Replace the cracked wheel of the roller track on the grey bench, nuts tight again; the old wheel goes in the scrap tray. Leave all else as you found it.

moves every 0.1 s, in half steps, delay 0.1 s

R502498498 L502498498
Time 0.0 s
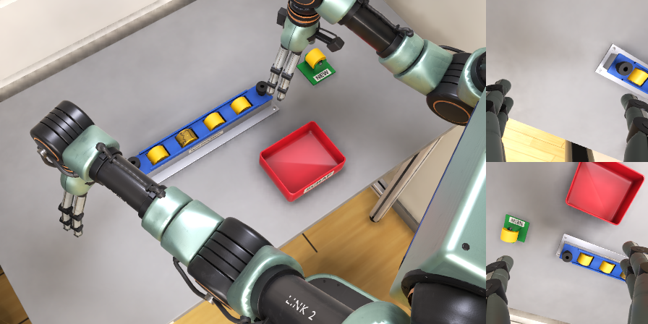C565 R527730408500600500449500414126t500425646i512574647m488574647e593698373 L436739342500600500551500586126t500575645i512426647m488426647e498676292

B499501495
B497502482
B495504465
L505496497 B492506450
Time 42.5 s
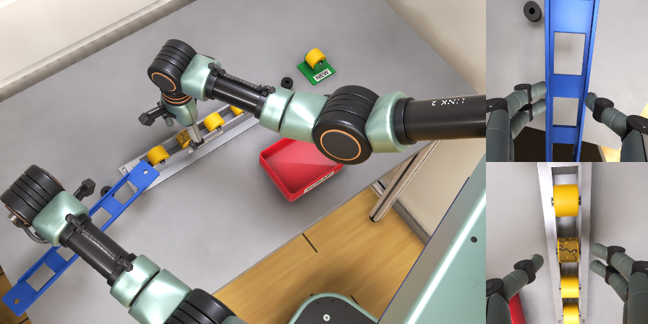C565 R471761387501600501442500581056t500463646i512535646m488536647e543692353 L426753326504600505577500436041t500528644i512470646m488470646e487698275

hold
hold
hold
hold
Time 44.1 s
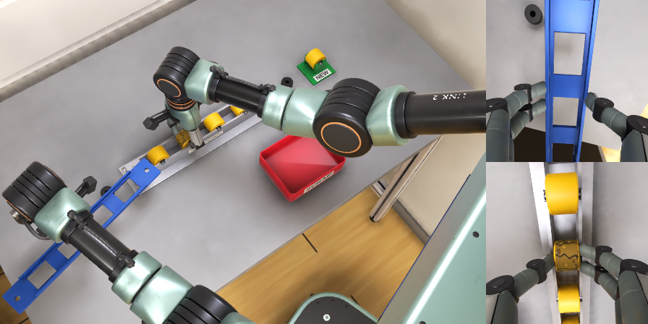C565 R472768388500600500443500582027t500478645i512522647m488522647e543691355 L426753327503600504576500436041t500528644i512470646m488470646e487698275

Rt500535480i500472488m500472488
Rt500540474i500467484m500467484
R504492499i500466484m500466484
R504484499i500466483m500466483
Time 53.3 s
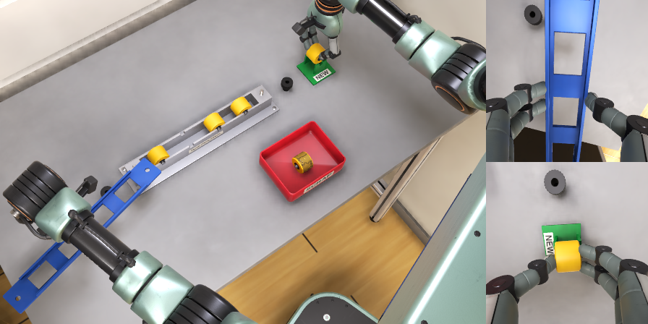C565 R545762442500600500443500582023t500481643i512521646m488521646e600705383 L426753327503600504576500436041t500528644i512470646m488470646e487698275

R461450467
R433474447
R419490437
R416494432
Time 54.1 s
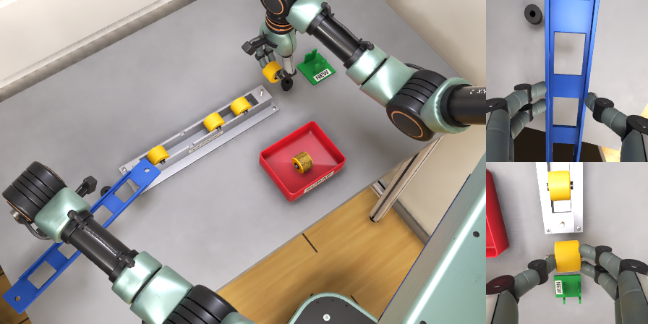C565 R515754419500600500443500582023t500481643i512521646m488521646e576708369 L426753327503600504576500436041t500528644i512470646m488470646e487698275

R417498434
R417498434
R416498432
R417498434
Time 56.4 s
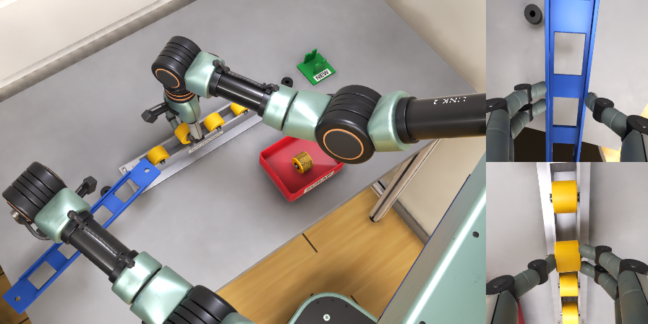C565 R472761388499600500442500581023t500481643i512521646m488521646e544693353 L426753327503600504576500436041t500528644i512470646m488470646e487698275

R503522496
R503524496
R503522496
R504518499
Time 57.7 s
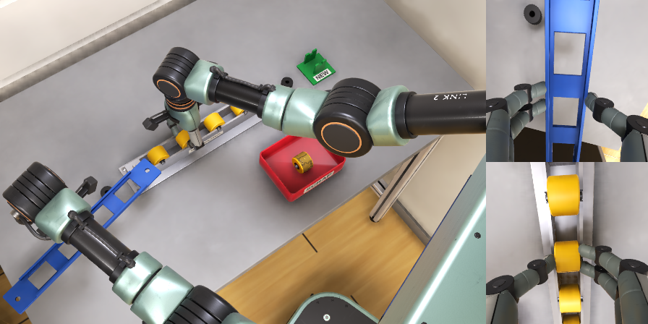C565 R472768388500600500443500582025t500479644i512521646m488521646e543690355 L426753327503600504576500436041t500528644i512470646m488470646e487698275

Rt500498500i500504500m500504500
Rt500498499i500505500m500505500
R504492499t500489501i500512501m500511501
R504482499
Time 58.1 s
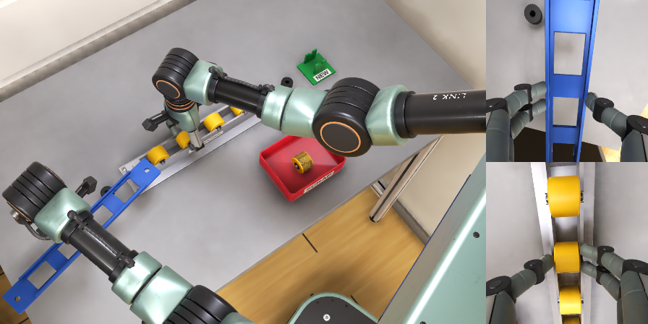C565 R472768387500600500443500582031t500476644i512524646m488524646e543690355 L426753327503600504576500436041t500528644i512470646m488470646e487698275

R506462499i500507501
R510448502500494500500t500496501
R529446521500470500500
R552454541500444500500
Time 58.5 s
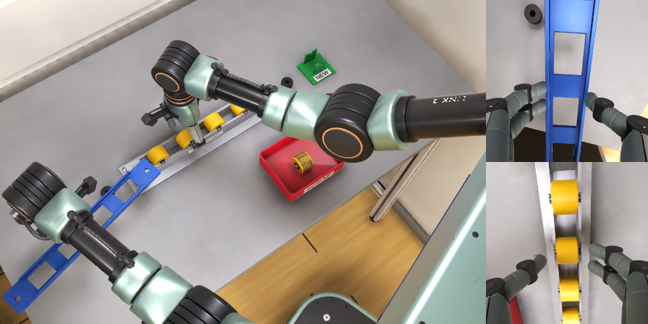C565 R472761388500600500442500581050t500466645i512534647m488533647e544693353 L426753327503600504577500436041t500528644i512470646m488470646e487698275

R566472555500420500500 Lt500461482i500535485m500535486
R568486557500408500500
R559494550500412500500
R543496535500430500500
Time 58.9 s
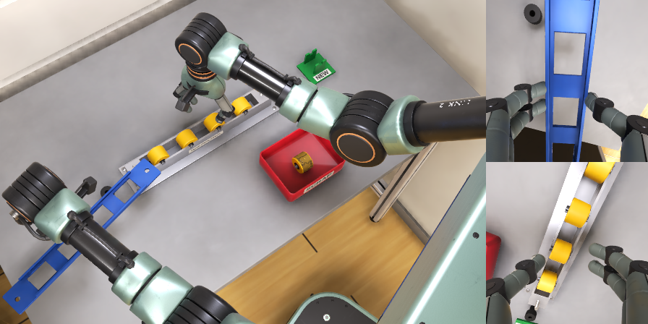C565 R484755398499600500408500540052t500465646i512534647m488534647e553700356 L426753327503600504576500436041t500528644i512471646m488470646e487698275

R524496518500458498500
R509496506
hold
hold
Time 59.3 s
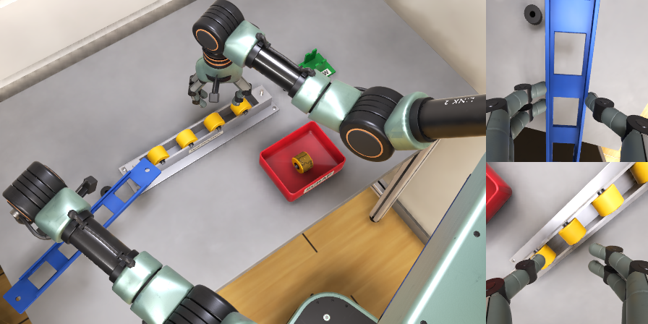C565 R490755403500600500400500507052t500465646i512534647m488534647e556702358 L426753327503600504576500436041t500529644i512471646m488470646e487698275

hold
B500499492
B501496476
B501493459
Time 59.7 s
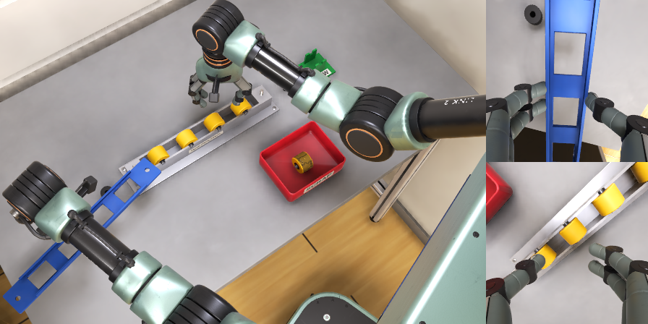C565 R491755404500600500400500508052t500465646i512534647m488534647e557702359 L426753328503600504576500435041t500529644i512471646m488471646e487698276

B502491447
B502490440
B502490441
B501492452
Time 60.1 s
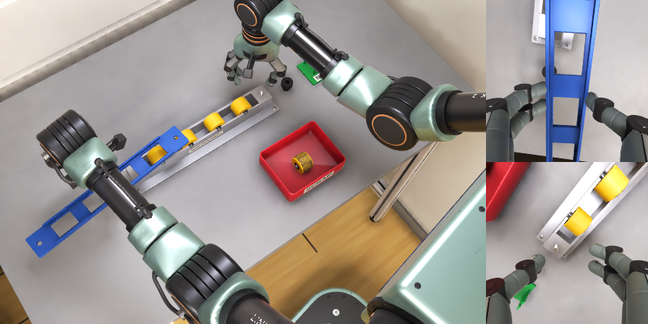C565 R512755419500600500403500522052t500465646i512534647m488534647e571702364 L437753353504600504566500425041t500529644i512471646m488471646e490698293

B501495468
B500498486
hold
hold
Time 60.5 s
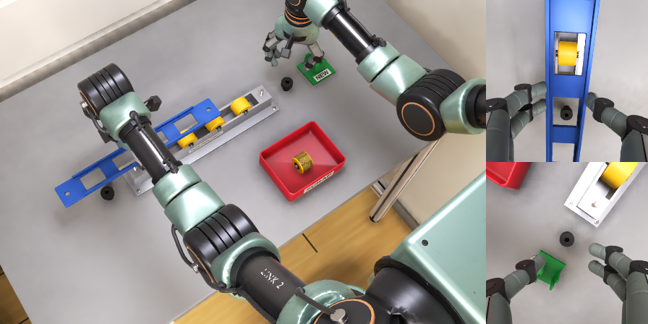C565 R529755428500600499405500532052t500465646i512534647m488534647e581702367 L448753370504600503558500418041t500529644i512471646m488471646e494698304

hold
hold
hold
hold
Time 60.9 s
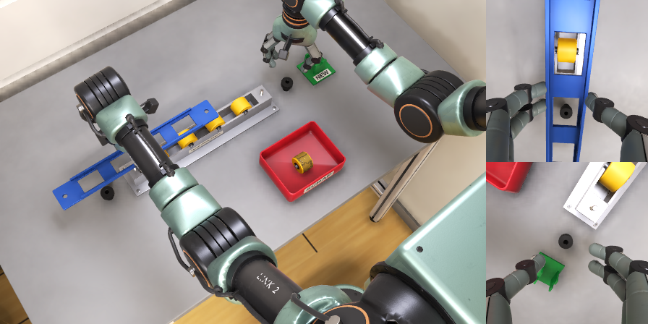C565 R528755427500600500405500532052t500465646i512534647m488534647e581702367 L447753369504600503558500418041t500529644i512471646m488471646e493698304

R503498496
hold
hold
R502498498500476500500 L517498509
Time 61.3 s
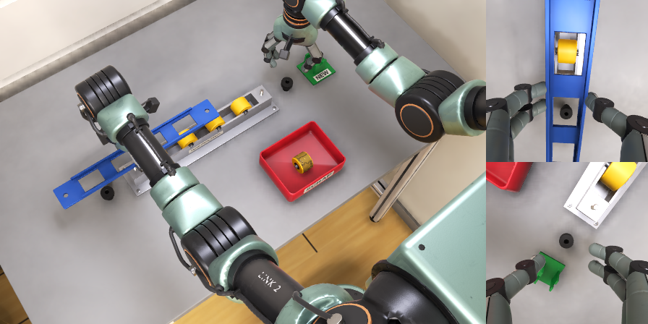C565 R528755427500600500405500532052t500465646i512534647m488534647e581702367 L447753369504600503558500418041t500529644i512471646m488471646e493698304

R504498499500446500500 L537500524
R504498499500418500500 L559504540
R504498499500400500500 L573504550498500500500
R504498499500392502500 L582506557
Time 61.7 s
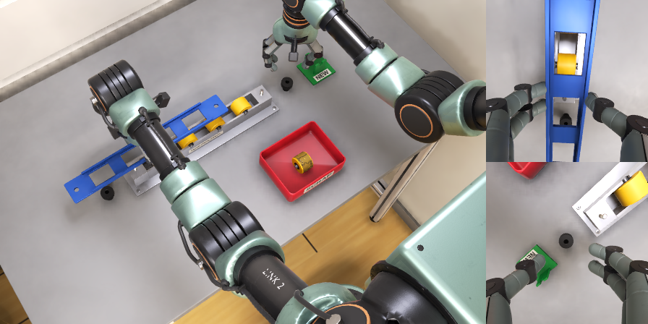C565 R528755427500600500400500497052t500465646i512534647m488534647e581702367 L454754374505600503558500418041t500529644i512471646m488471646e497698307

R502498498500388502500 L586508560
R502498498502388500500 L582514555
R502496498502392500500 L569518547500500500500
R502498498500410500500 L544526529
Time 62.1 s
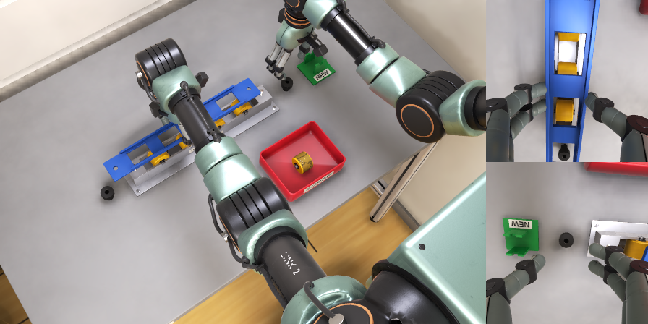C565 R529755427500600500441500420052t500465646i512534647m488534647e581702367 L473757388505600502558499418041t500529644i512471646m488471646e508692317

R502498498500432500500 L519528511500500500500
R500498498500462500500 L506520499
hold
R501496496
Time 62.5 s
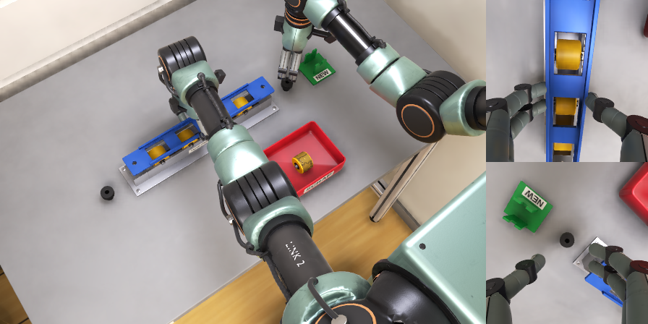C565 R529755427500600500479500402052t500465646i512534647m488534647e581702367 L477763391505600501558498418041t500529644i512471646m488471646e508690319

hold
hold
hold
L499496496
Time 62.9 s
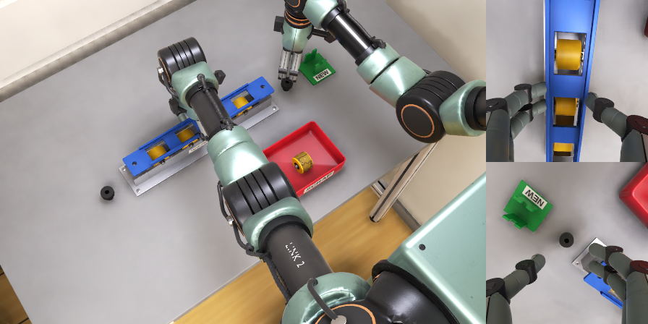C565 R529755427500600500478500402052t500465646i512534647m488534647e581702367 L477763391505600501558499418041t500529644i512471646m488471646e508690318

hold
hold
hold
L503498496502500502500
L505502497
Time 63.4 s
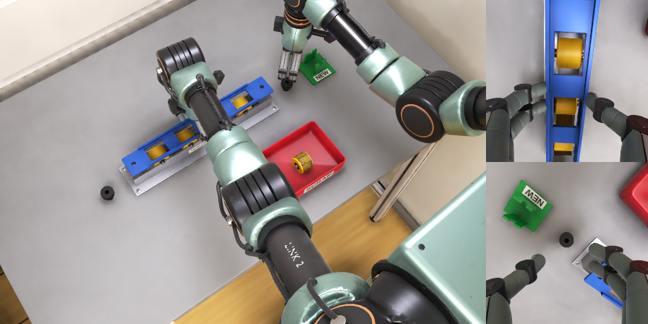C565 R529755427500600500478500402052t500465646i512534647m488534647e581702367 L477763391505600501558499418041t500529644i512471646m488471646e507690318

L505504497502500502500
L503506496
L501512496
L501514496
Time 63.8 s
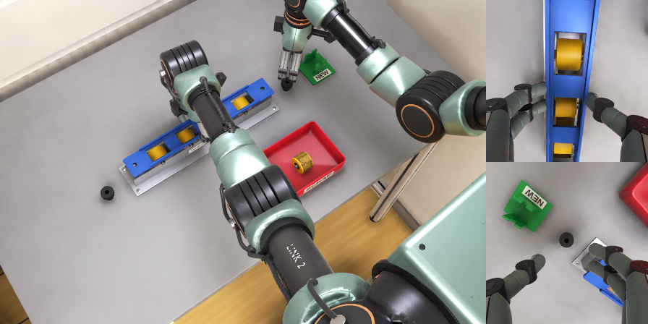C565 R529755427500600500478500402052t500465646i512534647m488534647e581702367 L477764391503600502558500418041t500529644i512471646m488471646e508691318

L501514496
L503512496
L503506496
hold
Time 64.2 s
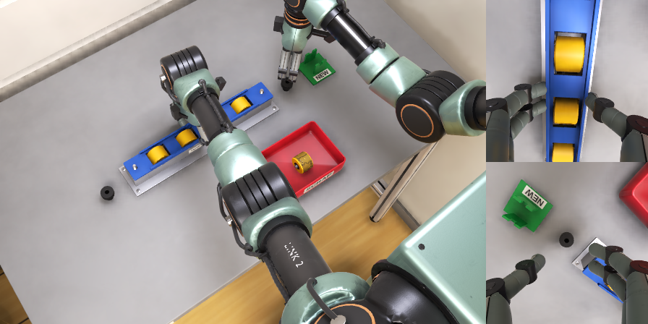C565 R529755427500600500478500402052t500465646i512534647m488534647e581702367 L477768391503600502558500418041t500529644i512471646m488471646e507690318

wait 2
Lt500469488i500527491m500527491
Lt500489497i500510498m500510498
L503496496t500501500i500499500m500499500
Lt500502500i500498500m500498500
L503496496t500502500i500497500m500497500
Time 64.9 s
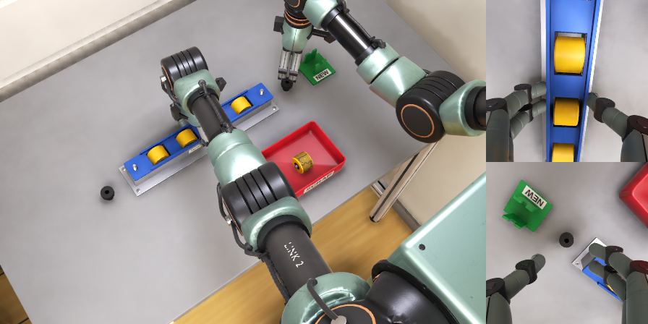C565 R529755427500600500478500402052t500465646i512534647m488534647e581702367 L477768391503600502558500418045t500531645i512469646m488469646e507690318

Lt500503500i500496500m500496500
L503490496t500505500i500495500m500495500
R502498498500498500500 L501480496m500497500
R502500498500494500500 L497468493498494498500i500498500
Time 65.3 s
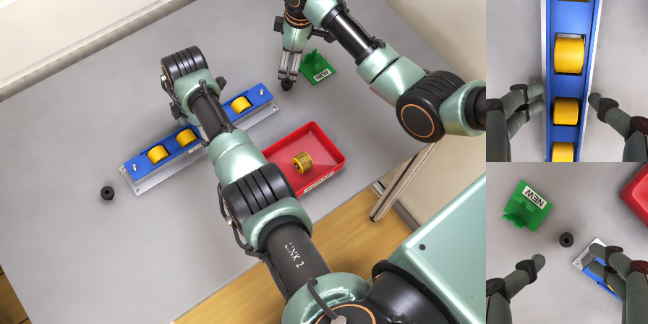C565 R529755427500600500478500402052t500465646i512534647m488534647e581702367 L477767391503600503558500419053t500535645i512465646m488465646e507690318

R500502498502488500500 L488458488496480497500t500502501m500499501
R500506498502482500500 L470460475496448497500
R501508496500478500500 L454472460494420497500
R501510496500476500500 L443486453494404499500
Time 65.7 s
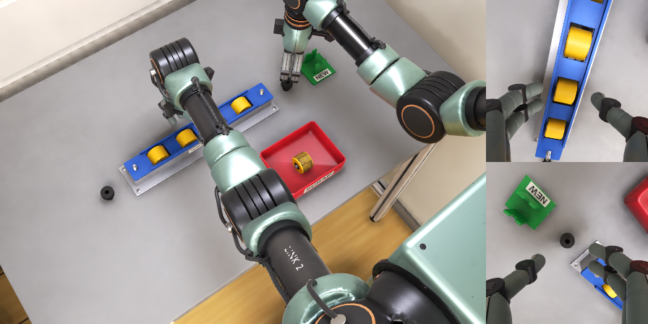C565 R529756427500600500489500401052t500465646i512534647m488534647e581702367 L473760388504600501577497437057t500538646i512464646m488463647e507692317

R500512498500476500500 L437492450494396499500
R502514498500476500500 L437498450496398499500
R502514498500476500500 L437498450496398501500
R503516496500476500500 L437498448494396501500
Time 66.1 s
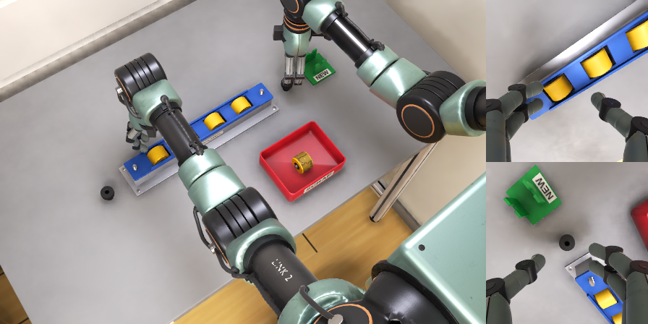C565 R529760427500600500509500400052t500465646i512534647m488534647e582702367 L457759376504600501599496516057t500538646i512464646m488463647e499696309

R502518498500476500500 L435496447494394501500
R500518498502476500500 L437498450496396501500
R500516498502476500500 L435498449497394504500
R501512496500476500500 L437500450497396504500
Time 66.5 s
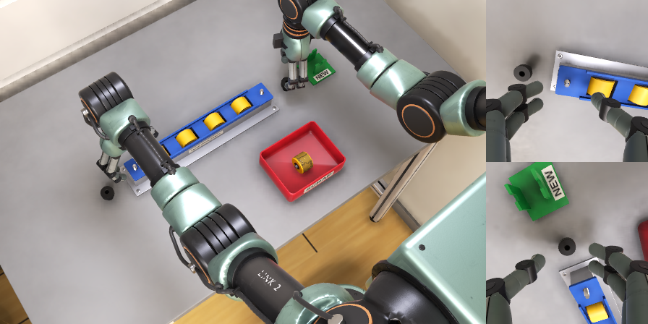C565 R529763427500600500524500403052t500465646i512534647m488534647e582702367 L445759367503600500567498574057t500538646i512464646m488463647e493697305

R502512498500476500500 L439506450496394501500
R502510498500476500500 L455522463498398502500
R502508500500476500500 L470534475498400502500
R502506500500480500500 L486534486498414502500
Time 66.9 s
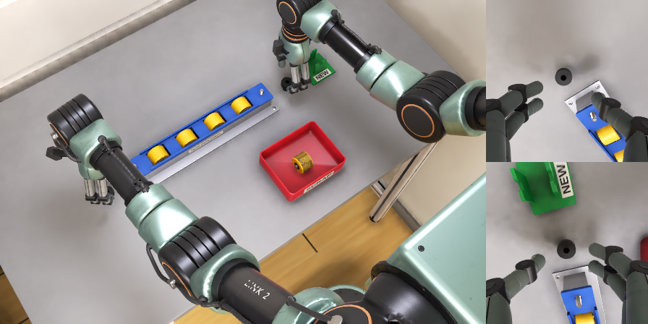C565 R529767427500600500544500410052t500465646i512534647m488534647e582702367 L433764358502600500487501599057t500538646i512464646m488463647e485696299

R504502499500486502500 L495524493498436502500
R504500499 L502514498500466502500
R502498498500498500500 L504502499500488502500
hold
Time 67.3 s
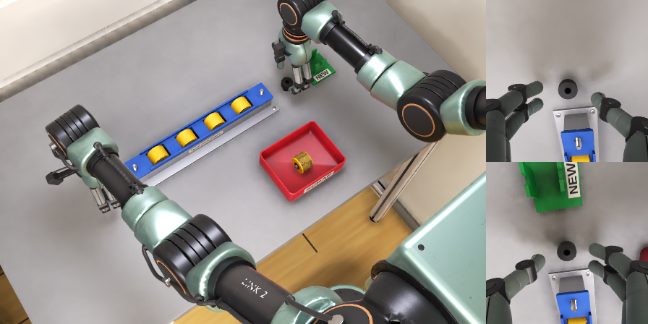C565 R529767427500600500549500413052t500465646i512534647m488534647e582702368 L432767357501600499458501591057t500538646i512464646m488463647e484695300

hold
R502518498t500504500i500495500m500496500 L502518500t500496500i500504501m500504500
R502536498t500512500i500488500m500488500 L502536502502502502500t500488500i500512501m500512500
R502534500500498500500t500512500i500488500m500488500 L502532502t500488500i500512500m500512500
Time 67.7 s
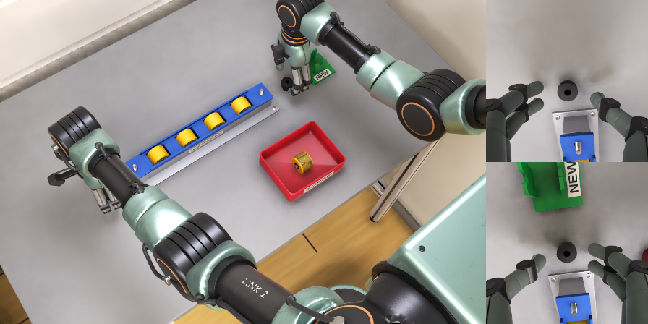C565 R529770427500600500549500413048t500467646i512532647m488532647e582702368 L432770358501600499458501591054t500536646i512466647m488465647e484694300

R502520500t500512500i500487500m500488500 L502520500502500502500t500487500i500513500m500513500
R502510498t500504499i500496499m500497499 Lt500487500i500513500m500513500
Rt500518493i500485495m500486495 L503500496t500489496i500509497m500509497
Rt500504500i500497500m500497500 Lt500497500i500503500m500503500
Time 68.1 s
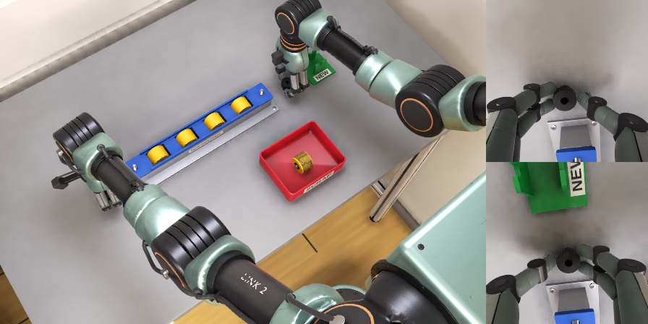C565 R529775427500600500550500414021t500481644i512518646m488519646e581701369 L431775358500600500458500591021t500519646i512482647m488481647e484693302

Rt500517494i500486496m500487496 L503496496t500492497i500507498m500507498
Rt500531483i500474488m500475489 Lt500477491i500518494m500518494
R502496498t500538474i500467482m500468483 L503494496t500464479i500529486m500529486
R502484498t500535477i500470484m500470485 L503484496t500463477i500531485m500530485
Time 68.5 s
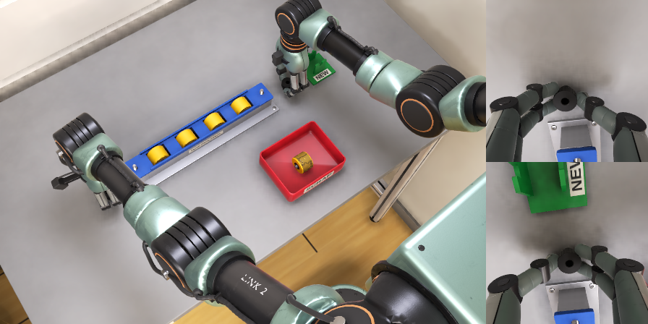C565 R529775427500600500550500414017t500483644i512517646m488518646e581701369 L431775358500600500458500591018t500517645i512483647m488483646e484693302

R502472498t500534479i500469485 L502472498t500467481i500528487m500528487
R503450496i500469484 L505450497t500471483i500526488m500526488
R499432494500498500500t500534479i500468484m500469485 L508430499t500472485i500525489m500525489
R480422483500494500500 L524422514t500473485i500524489m500524489
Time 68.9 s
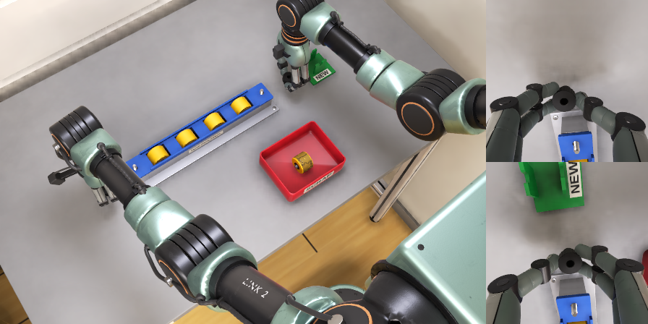C565 R529767427500600500550500414016t500484644i512517646m488518646e582702368 L432767358500600500458500591017t500516644i512483646m488482646e485695300

R460424469500492500500 L543426533t500474486m500523490
R440450458500492500500 L561450548i500523490
R432482453500492500500 L569482553t500474487
R451510462500494500500 L551510538
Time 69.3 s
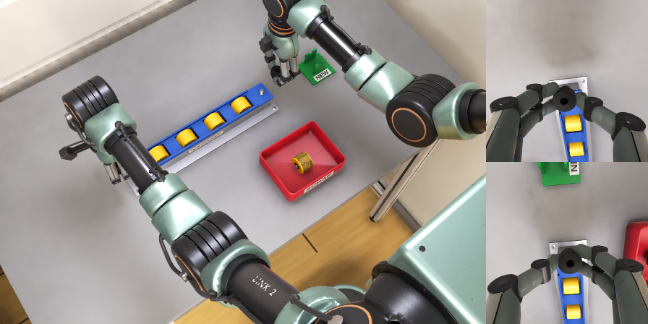C565 R519755420500600500555500417016t500484644i512517646m488518646e576700364 L441755366500600500458499591017t500516645i512483647m488482646e490697302

R477522480 L524524518
R495518491t500533480i500469484m500470485 L509518506
R501506496
Lt500475487i500522490m500522490
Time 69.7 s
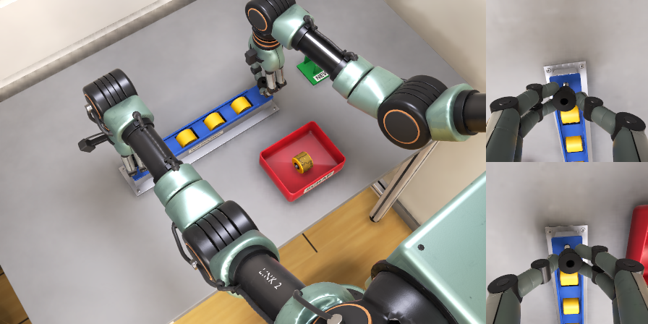C565 R513758417500600500557500418016t500484644i512517646m488518646e572698362 L446759370500600500458500591017t500516645i512483647m488482646e494697306

L503498496
R502498500
R502504500 L501502496
R502508502 L498506498
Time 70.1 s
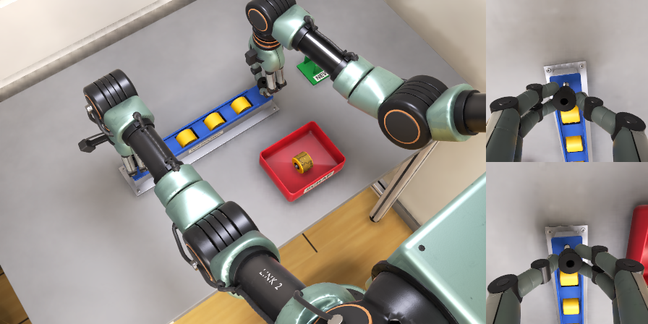C565 R513759417500600500557500418016t500484644i512517646m488518646e572698362 L446759370500600500458500591017t500516645i512483646m488482646e494697306

R502510500 L500510498
R502510500 L502510498
R502512498 L503510496
R502510498 L503510496
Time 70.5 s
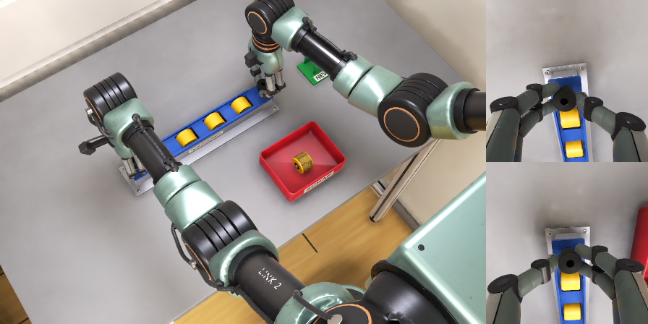C565 R513762417500600500557500418016t500484644i512517646m488518646e572698363 L446761370500600500458500591017t500516645i512483646m488482646e494697306

hold
R502500498 L502500498
Lt500473486i500523490m500522490
Lt500471485m500523490
R504498499500502500500 L503498496500502500500
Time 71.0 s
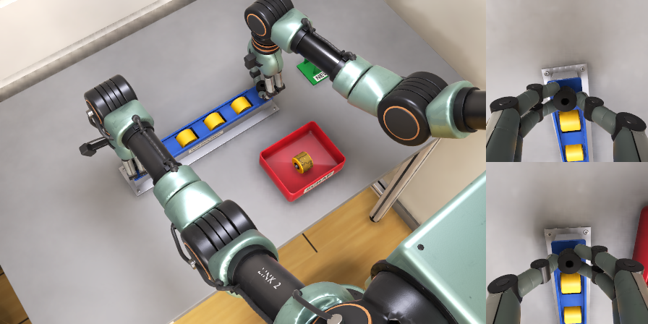C565 R513763417500600500557500418016t500484644i512517646m488517645e572697363 L446763370500600500458500591017t500517645i512483646m488483646e493696306

R504498499500522500500 L503498496500522500500
R504498499502546500500 L502498498500546500500
R504498499502574500500 L502498498500574500500
R504498499502596500500 L504498499502596500500
